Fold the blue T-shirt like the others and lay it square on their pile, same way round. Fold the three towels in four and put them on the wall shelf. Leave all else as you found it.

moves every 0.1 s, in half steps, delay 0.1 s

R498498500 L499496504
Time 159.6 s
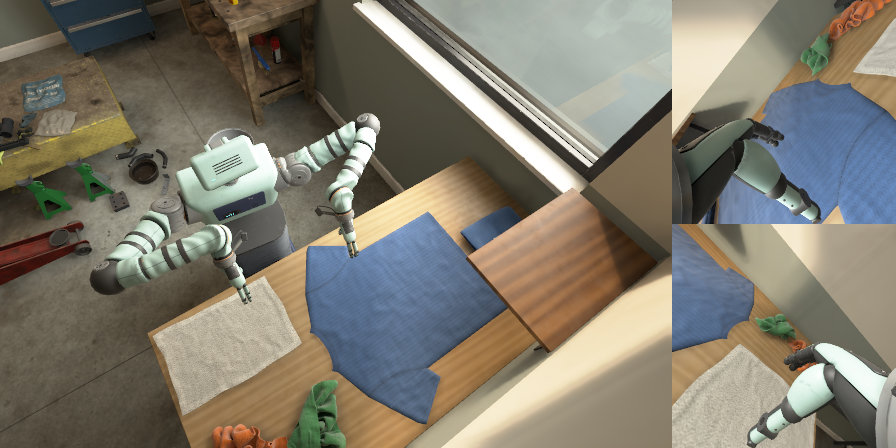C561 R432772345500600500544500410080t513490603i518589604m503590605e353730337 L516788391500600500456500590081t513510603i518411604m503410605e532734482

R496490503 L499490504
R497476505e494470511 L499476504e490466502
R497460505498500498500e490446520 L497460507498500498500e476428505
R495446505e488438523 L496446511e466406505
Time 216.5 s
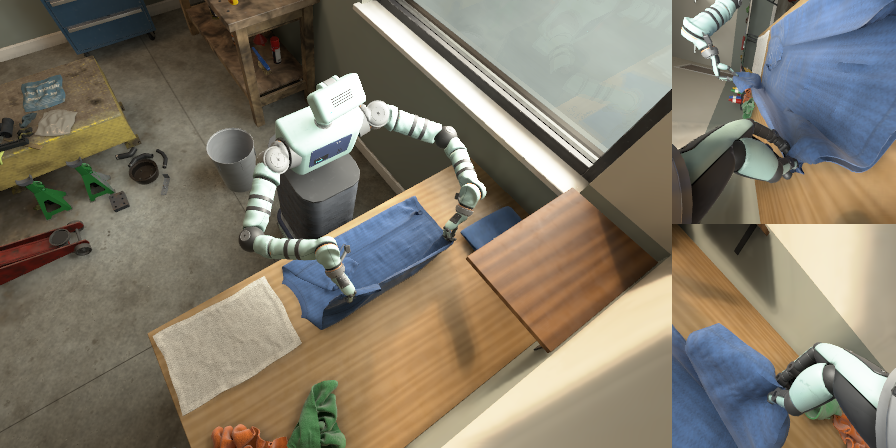C561 R518796345511598483552480417000t513528604i518539605m504537604e432780392 L622813411525588460585500553000t517462603i519449604m504467602e619776510

R516496480 L514496481 B486499500
R512498481 L512496481 B487500500
R511496483 L511496483 B489500499
R513496485 L511496485 B490500500
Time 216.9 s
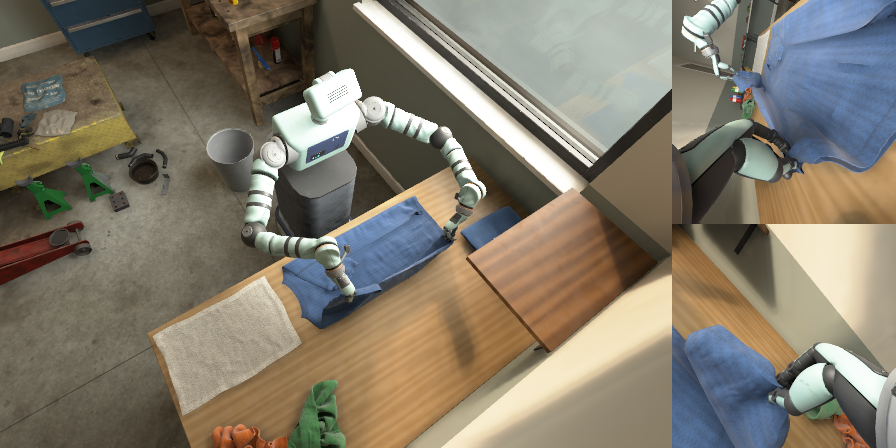C561 R518796345511598483552480417000t513528604i518539605m504537604e434780396 L622813411525588460585500553000t517462603i519449604m504467602e613775509

R509498486 L509498486 B491500500
R506496489 L506496489 B492500500
R507494493 L505496493 B494500500
R505496495 L503496495 B495500500
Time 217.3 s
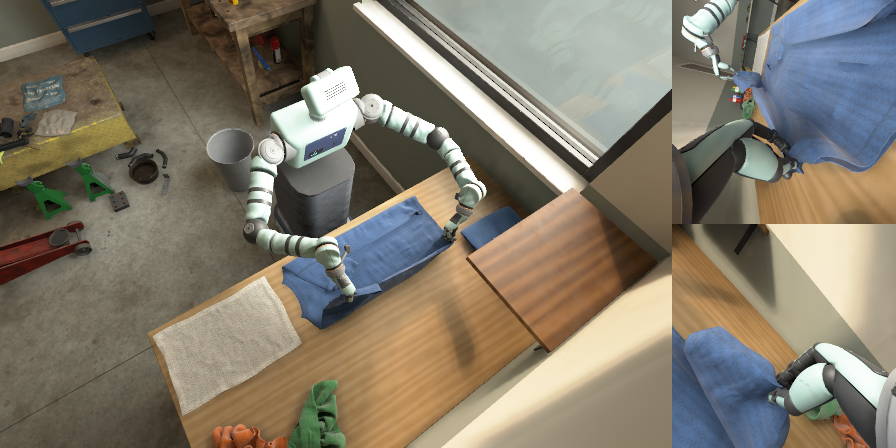C561 R518796345511598483552480417000t513528604i518539605m504537604e435780399 L622813411525588460585500553000t517462603i519449604m504467602e610775508

L504496497
B499500500
R498496500500498500500
hold
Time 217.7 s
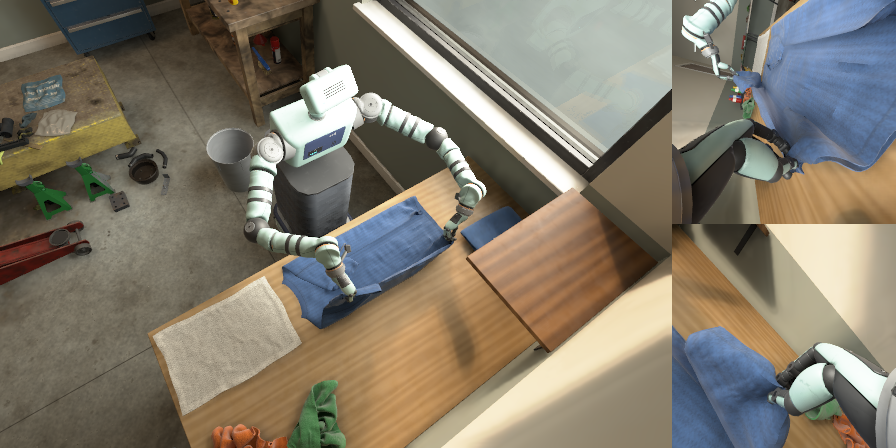C561 R518796345511598483552480417000t513528604i518539605m504537604e435779400 L622813411525588460585500553000t517462603i519449604m504467602e608775507

R498496502
hold
hold
hold
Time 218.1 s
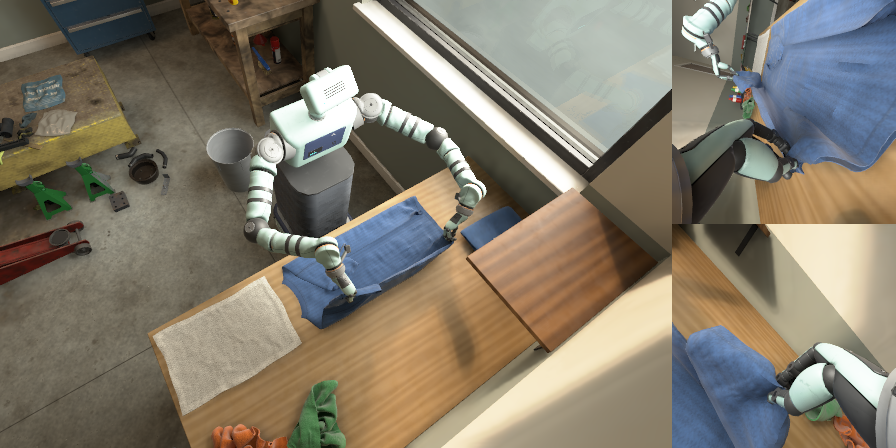C561 R518796345511598483553480418000t513528604i518539605m504537604e435779400 L622813411525588460584500554000t517462603i519449604m504467602e608775507

hold
R486502521495500497500 L492498512498500498500
R476506540491500494500 L486500521495500497500
R471506547491500494500 L483502526493500495500
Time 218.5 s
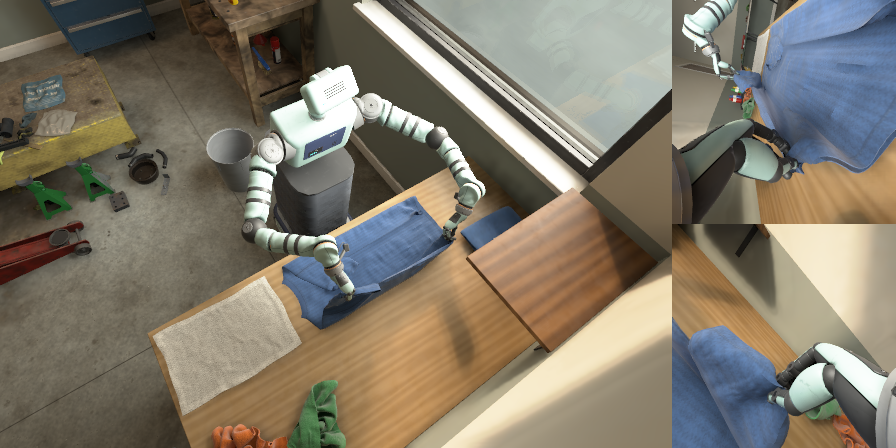C561 R517797348512597480552477418000t513528604i518539605m504537604e433780401 L621813412526588459584500554000t517462603i519449604m504467602e609775509

R471508547491500494500 L485502526493500495500
R472510545491500494500 L484502524495500497500
R472510545491500494500 L484502522495500497500
R472510545491500494500 L486504523493500495500
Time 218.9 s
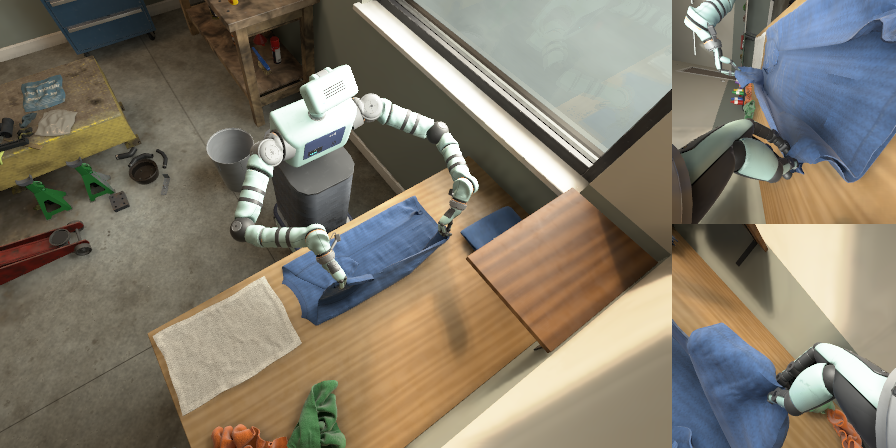C561 R511799357517595472551468420000t513528604i518539605m504537605e422784404 L618814417528585456584500554000t517462603i519449604m504467602e611777517

R472512545491500494500 L484506524493500495500
R476520542490500492500 L486508523493500495500
R477526537490500492500 L488510521493500495500
R477530537491500494500 L488514521495500497500
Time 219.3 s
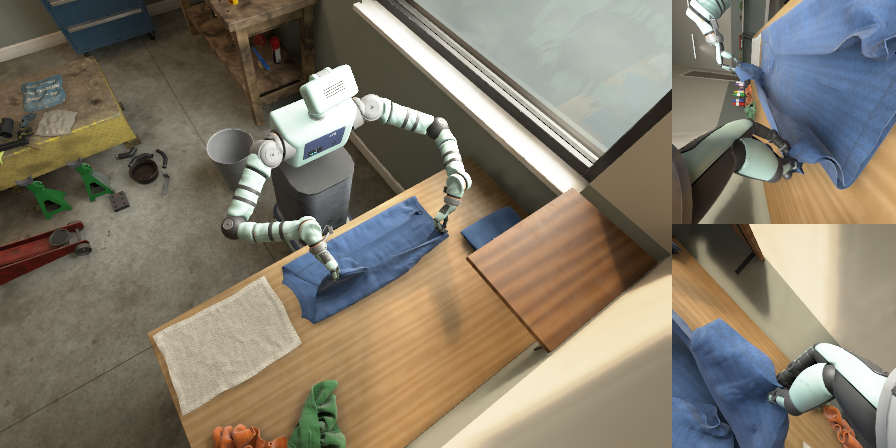C561 R506803366522591465549458423000t513528604i518539605m504537605e413789408 L616816422532581451584500554000t517462603i519449604m504468602e613779525

R477530537489500494500 L486514521495500497500
R479530535488500492500 L486514521493500495500
R479530535490500492500 L488514519493502495500
R480534533491500494500e475526528 L489516517493502495500
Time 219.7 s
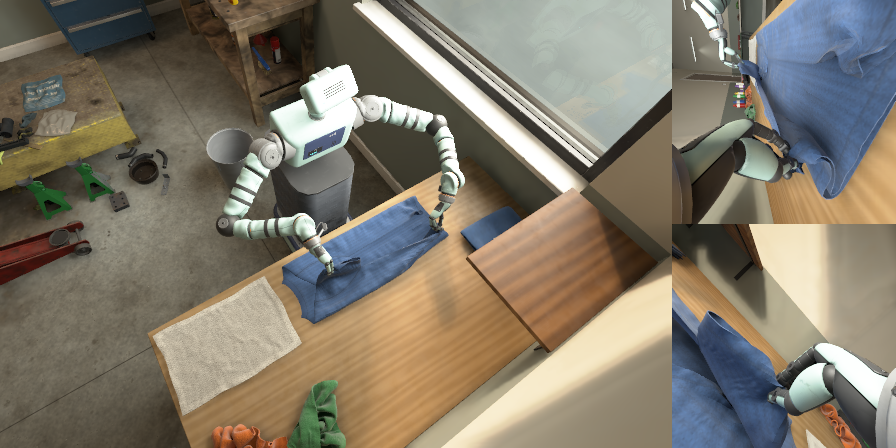C561 R501810374527586457546449427000t513528604i518539605m504537605e405795414 L613820426534578447584500554000t517462603i519449604m504468602e613781532

R483540528489500494500e479528529 L491520516493500495500
R486544523488500492500 L493522514493500495500
R488544521488500492500 L492522512493500495500
R488544521489500494500 L493522514493500495500
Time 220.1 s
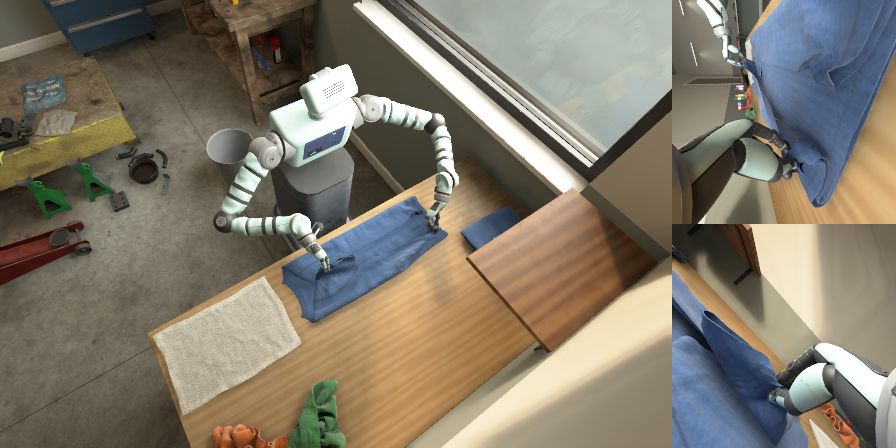C561 R498818379531582451543442431000t513528604i518540605m504537605e400802421 L612824428536574443585500553000t517462603i519449604m504468602e613784536

R488542519491500494500 L493520514493500497500
R490524512493500495500 L494512509
R497506505 L496502503500500498500
hold
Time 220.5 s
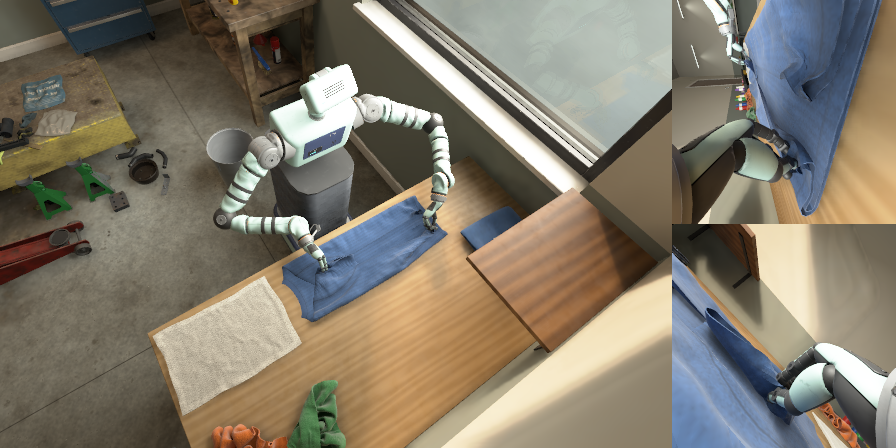C561 R496827382534576445541435435000t513528604i518540605m504537605e397808428 L610828430537571440584500553000t517462603i519449604m504468602e612787540

hold
hold
L498498502
hold
L498498502
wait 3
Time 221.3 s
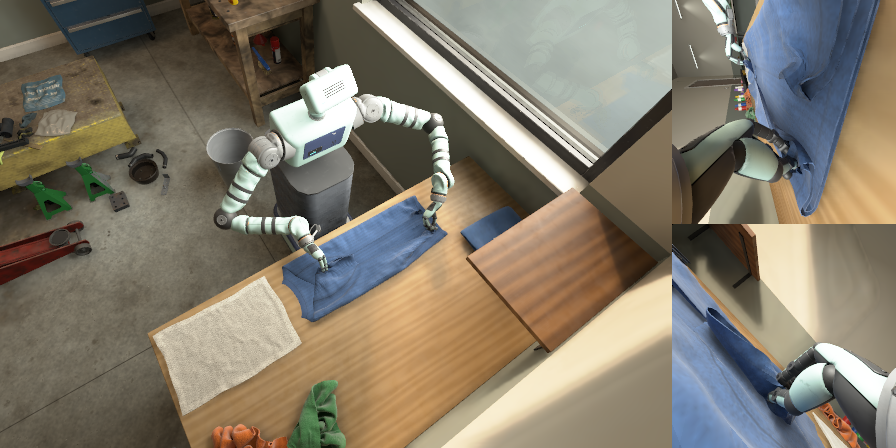C561 R496827382534576445541435435000t513528604i518540605m504537605e397809429 L610828430538571440585500553000t517462603i519449604m504468602e612787540

R506484489505500503500 L505490493
R515470474507500505500e521474463 L509484486502500502500
R520466467509500504500 L512482481
R518466468509500506500 L512482481502500502500
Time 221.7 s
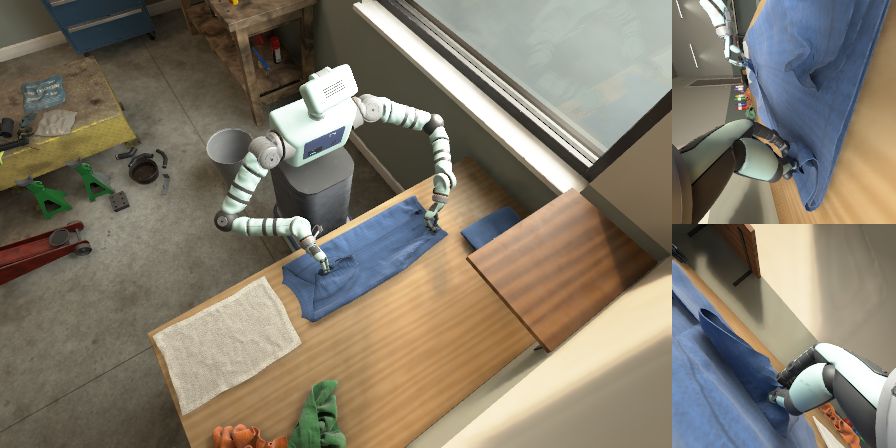C561 R499823378533579448542439433000t513528604i518540605m504537605e399806425 L612827428537572441585500553000t517462603i519449604m504468602e612786538

R518466470509500506500 L511482483502500502500
R518466470507500505500 L509480484502498502500
R518466470507500505500 L511480483
R518466470509500506500 L510480481502500502500
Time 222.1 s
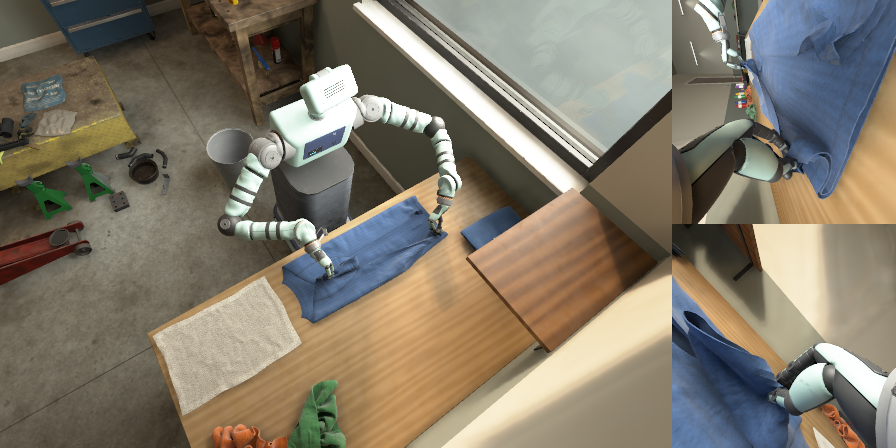C561 R503817371529584454545445429000t513528604i518540605m504537605e405801417 L614823424537573443584500554000t517462603i519449604m504468602e612785533

R520472467509500506500 L512484479502500502500
R521476465507500505500e531474473 L512490479502500502500
R521480465507500505500 L514494479502500502500
R523484463507500505500 L514496477
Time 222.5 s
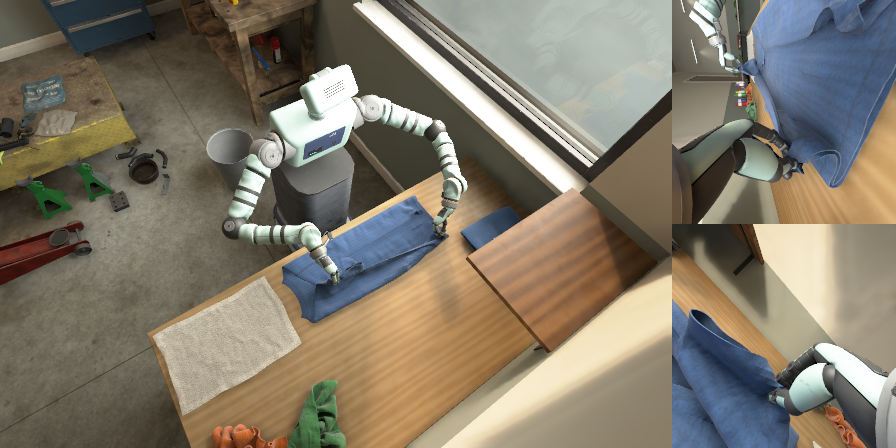C561 R507812363525588459547452426000t513528604i518540605m504537605e411795411 L617821419535575444585500553000t517462603i519449604m504468602e612784527

R523486463507498505500 L514496477502500502500
R523484463507498505500 L514496477
R523484463509500504500 L514496477502498500500
R523484463509500504500 L514498477502498502500
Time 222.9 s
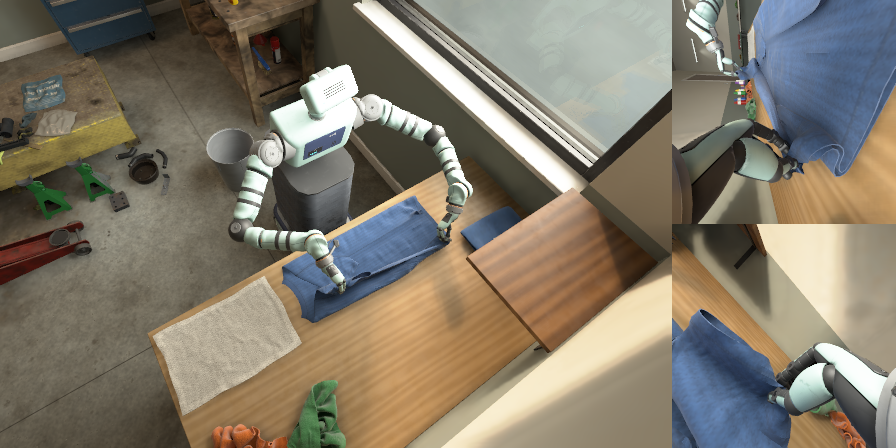C561 R513809355522591465549459423000t513528604i518540605m504537605e419791407 L621821413534576445585500553000t517462603i519449604m504468602e610784520

R523484463507500505500 L513496475502500502500
R523486463507500505500 L514496477502500502500
R523486463507500505500 L514496477502500500500
R521484465505500505500 L512496479502500500500
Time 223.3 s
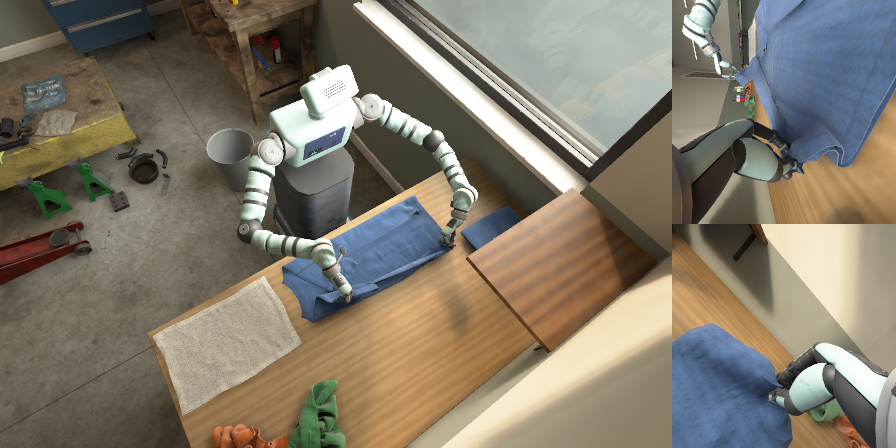C561 R518807346518594472550466421000t513528604i518539605m504537605e428787403 L624822407533578447585501553000t517462603i519449604m504468602e608783512

R512488481503500504500 L508496488
hold
hold
hold
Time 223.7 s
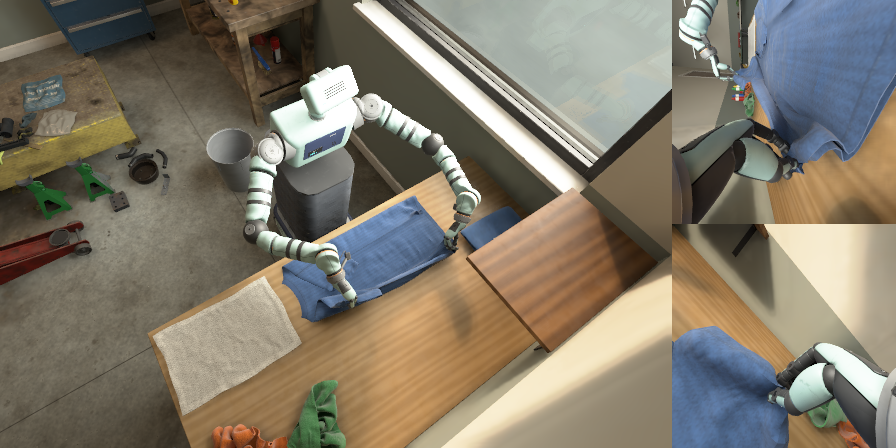C561 R520806342516595474551469420000t513528604i518539605m504537605e433785402 L626822405533579448585500553000t517462603i519449604m504468602e606782506

hold
hold
R500500500
hold
hold
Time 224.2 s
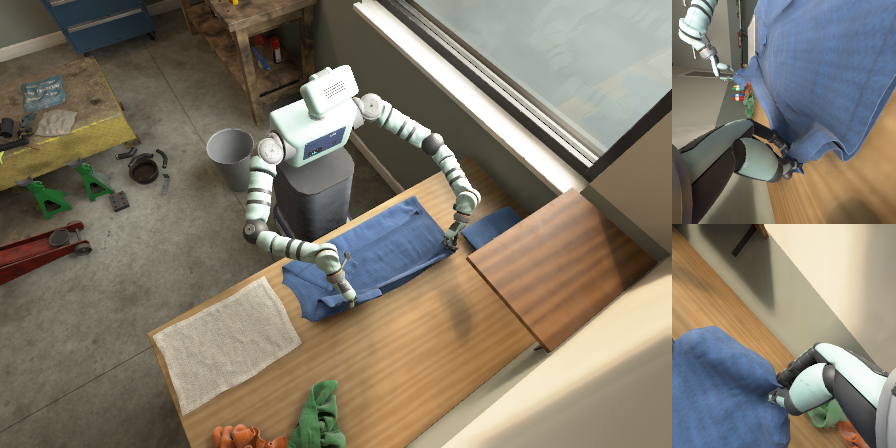C561 R520806342516595474551469420000t513528604i518540605m504537605e434785402 L626822405533578448585500553000t517462603i519449604m504468602e606783507

hold
hold
R506508489500500498500 L496500503502500502500
R513518475497500496500 L496502503
R516522470495500497500 L496504503502500502500
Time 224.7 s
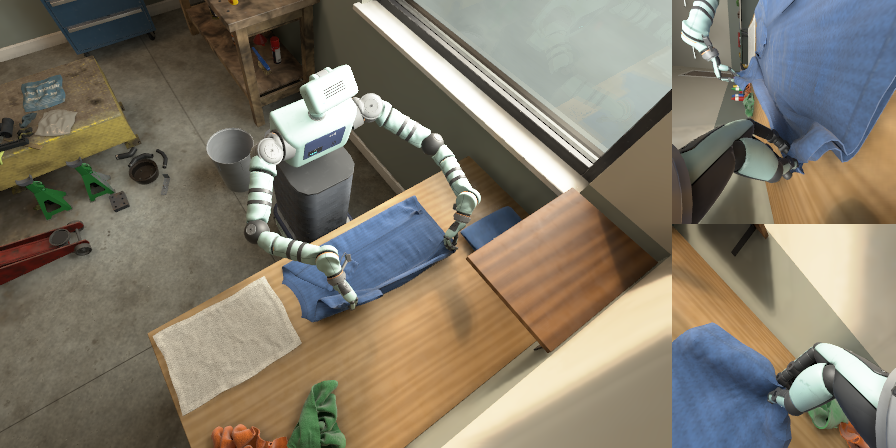C561 R522808340517595473551468420000t513528604i518540605m504537605e435785402 L626822405533579448585500553000t517462603i519449604m504468602e606782506

R516522470 L497506505
R516520470496500499500 L497504505
R517520472495500497500 L497504505502500502500
R517522472495502497500 L497504505
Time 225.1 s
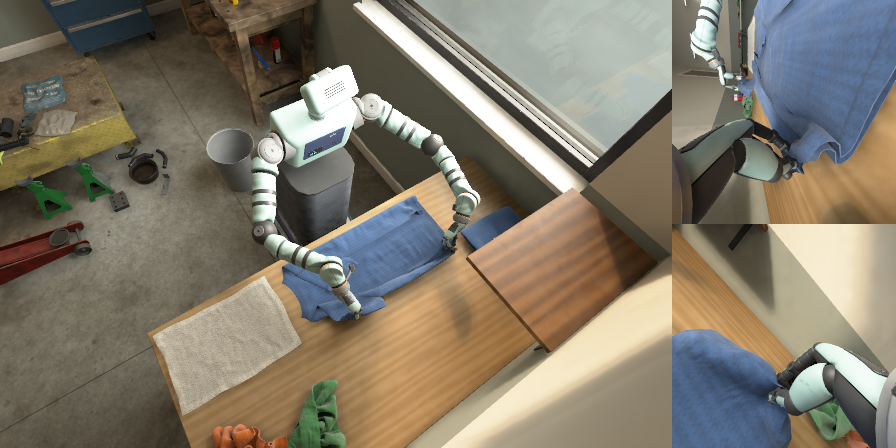C561 R526813332519594471550465421000t513528604i518540605m504537605e441787402 L625824405532580449585500553000t517462603i519449604m504468602e606783506

R513520473495502497500 L497502505
R507510486
R502500498 L498498502
R496496503498500500500
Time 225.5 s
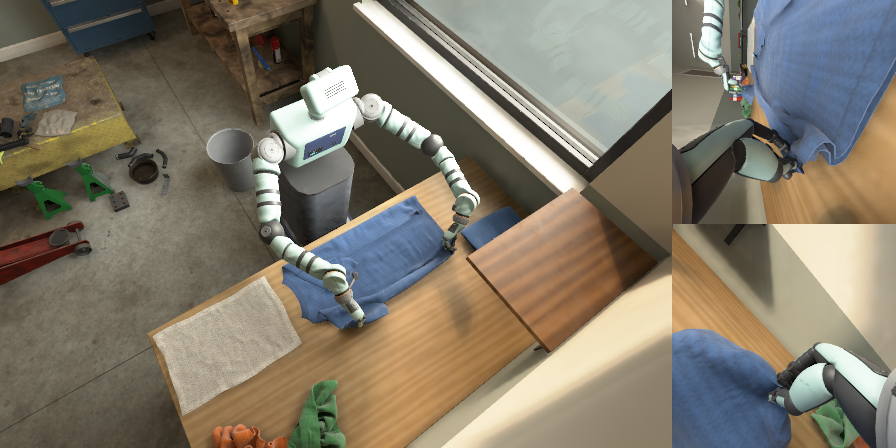C561 R528817328520593469549463421000t513528604i518540605m504537605e447788403 L625825405531581450585500553000t517462603i519449604m504468602e606783506

hold
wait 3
R498496502 L496494503
R498494502
hold
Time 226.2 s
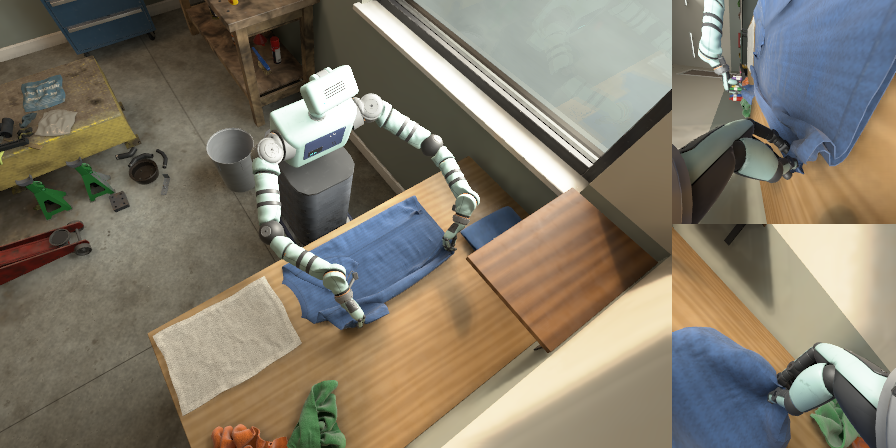C561 R528817328520593468549463422000t513528604i518540605m504537605e447788403 L625825405531581450585500553000t517462603i519449604m504468602e606783506

hold
hold
hold
B504500500
B514500500
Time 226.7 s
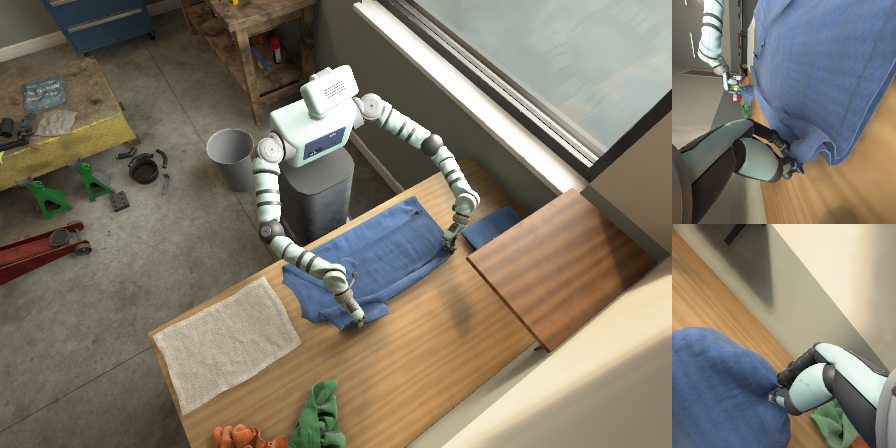C561 R528817328520593468549462422000t513528604i518540605m504537605e447788403 L625825405531581450585500553000t517462603i519449604m504468602e606783506

R500500500 B526501501
L503504495502500502500 B532501501
B529501501
B518500501
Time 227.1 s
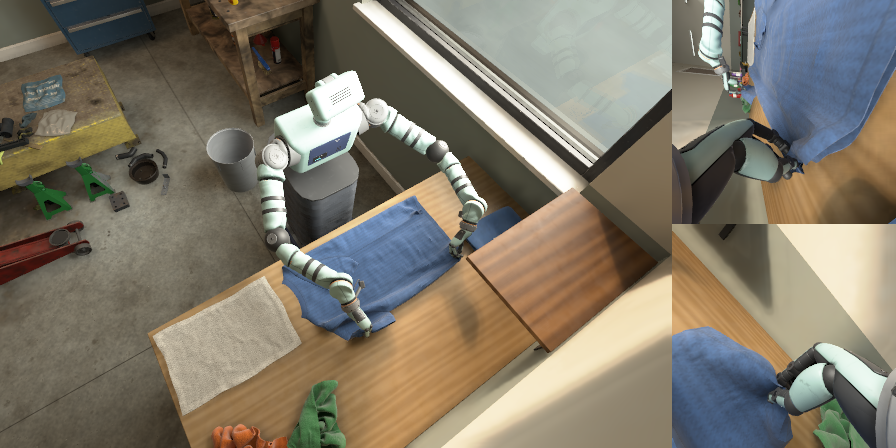C561 R535818318519593468550463422000t513528604i518540605m504537605e453788395 L632826396531581451585500553000t517462603i519449604m504468602e611783497

hold
hold
hold
hold
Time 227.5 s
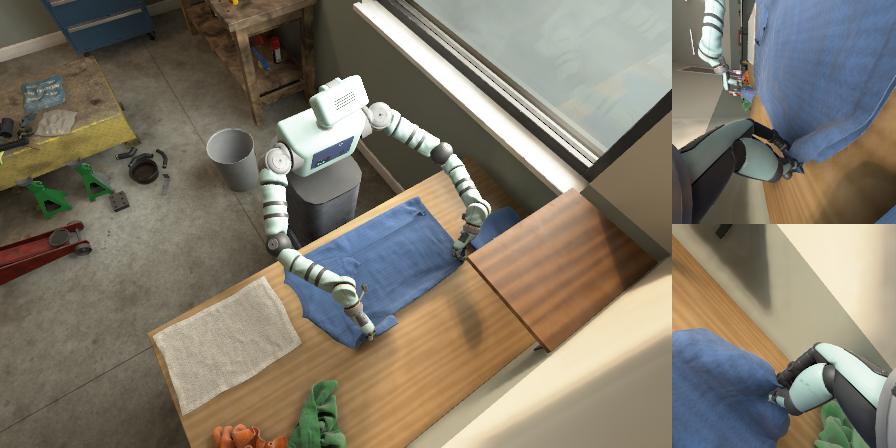C561 R536816317520592468550462422000t513528604i518540605m504537605e454788391 L633824395532581450584500554000t517462603i519449604m504468602e614783495

hold
L501502496
hold
hold
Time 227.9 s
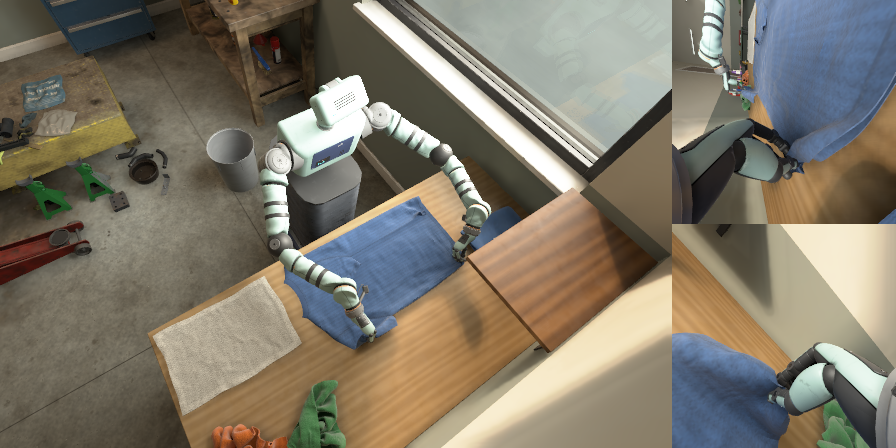C561 R537818316520593468550463422000t513528604i518540605m504537605e455788391 L634825394531581451584500553000t517462603i519449604m504468602e613783494

hold
hold
hold
hold
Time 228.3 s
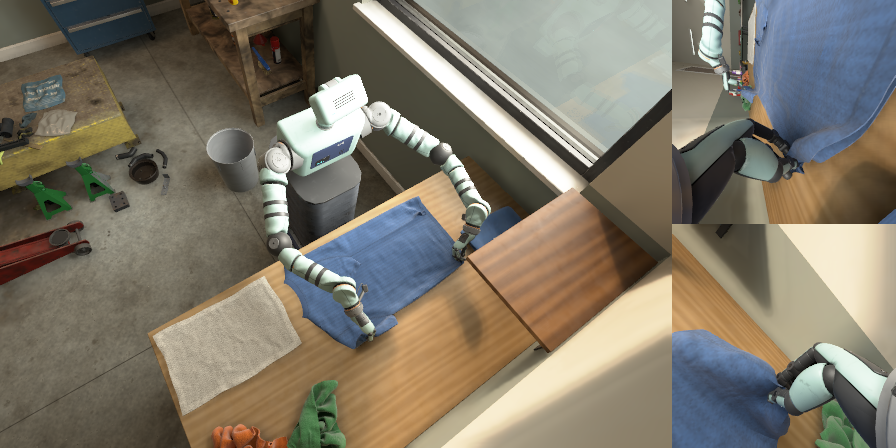C561 R537817316520593468550462422000t513528604i518540605m504537605e455788391 L633825394531581450584500554000t517462603i519449604m504468602e613783494

hold
hold
hold
hold
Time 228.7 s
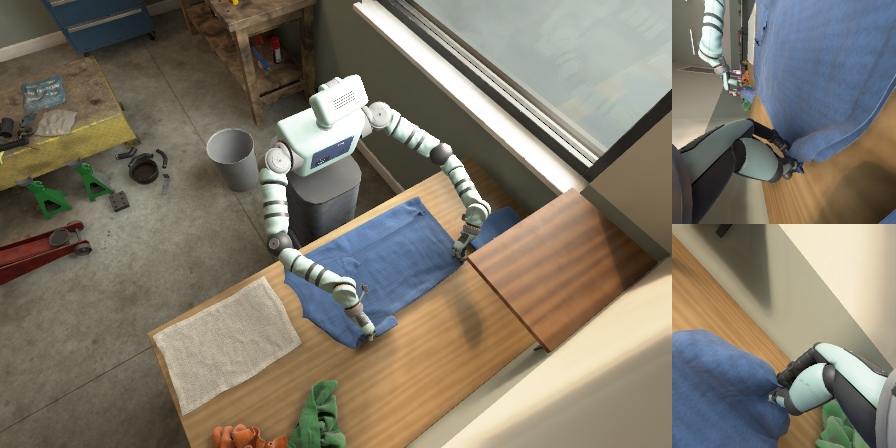C561 R537817316520593468550462422000t513528604i518540605m504537605e455788391 L633825394531581450584500554000t517462603i519449604m504468602e613783494

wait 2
R497494505 L496494503
R488486519 L492490510
R480478533502500502500 L490488519498500498500
R478474539 L486486521
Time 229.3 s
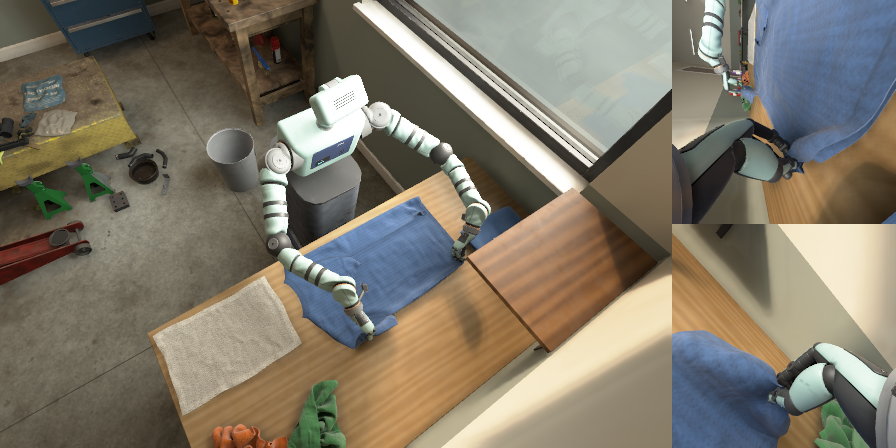C561 R536816317520593468550462422000t513528604i518540605m504537605e453788391 L633824395531581451584500554000t517462603i519449604m504468602e614783495

R476474540502500502500 L486484521498500498500
R475476538502500502500 L488484521498500498500
R477476537504500501500 L488488521498500498500
R478480539 L488488519497500496500
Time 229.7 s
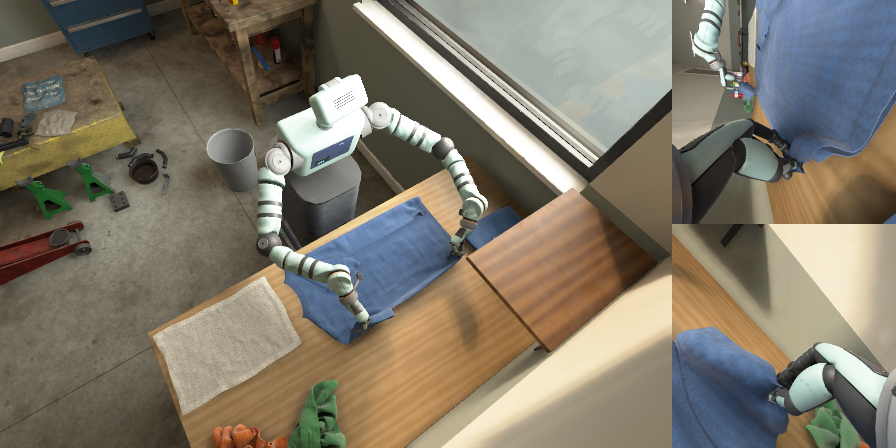C561 R531811326519593469550464421000t513528604i518540605m504537605e445789391 L630822399532580449584500554000t517462603i519449604m504468602e617783502

R476482540500500500500 L488490519498500498500
R474484542 L488492521496500499500
R474488542500500498500 L488492521
R474488542498500498500 L488492519498500498500
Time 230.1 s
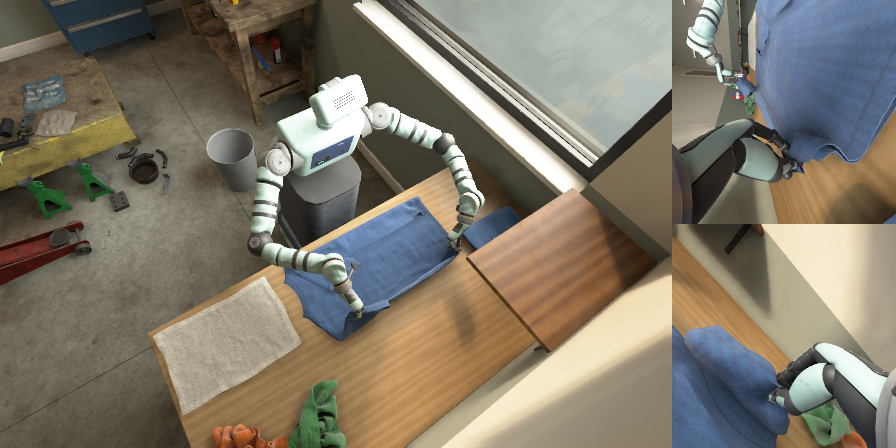C561 R527808333519594470550465421000t513528604i518540605m504537605e437789392 L628820402534578447584500554000t517462603i519449604m504468602e619783508

R474488542e468496505 L488492519498500498500
R474490540 L486494521498500498500
R474490540498500498500 L488494519495500497500
R474498542495500497500 L488496519
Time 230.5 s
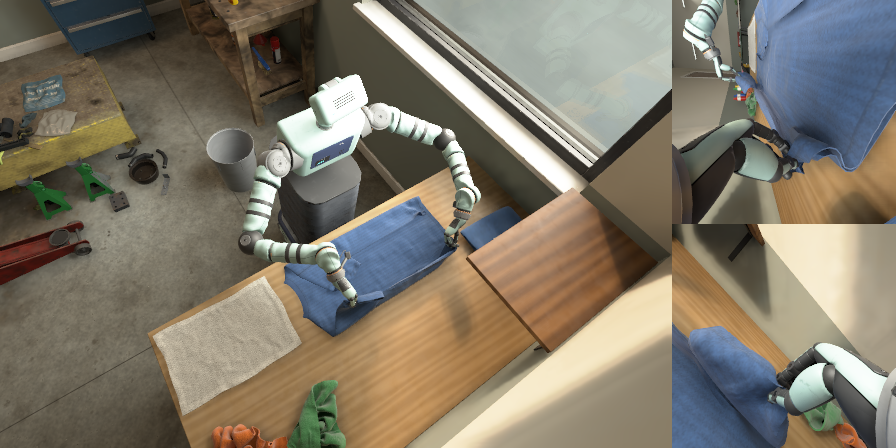C561 R520806343519593469550463421000t513528604i518540605m504537605e429789393 L626819407535576446584500554000t517462603i519449604m504468602e620782514

R474504542495500495500 L488498519498500498500
R474508542495500495500 L490500519498500498500
R474512542493500495500 L489502517498502498500
R474512542493498495500 L490502519498502498500
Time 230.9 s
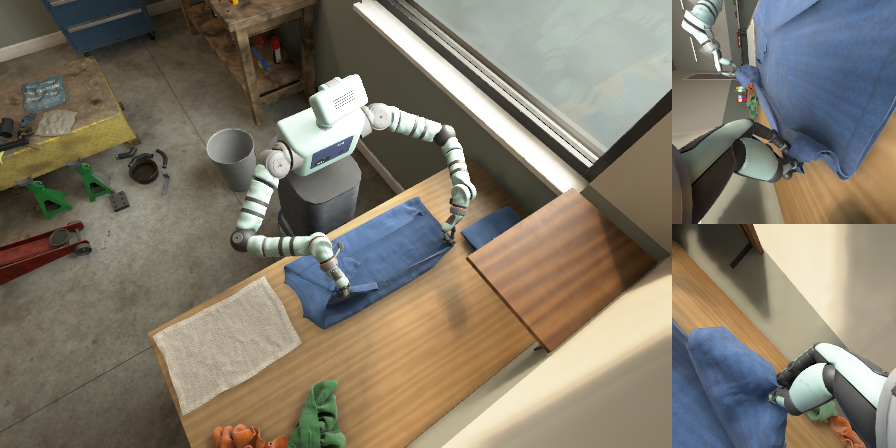C561 R515807353522591465548458423000t513528604i518540605m504537605e421791397 L624819411536574444584500554000t517462603i519449604m504468602e620782519

R474510540493498495500i495472480 L490500519495500497500
R476510540493500495500 L488500519
R476512540491502496500e473514520 L488502519498500498500
R475520538491500496500 L489506517498500498500
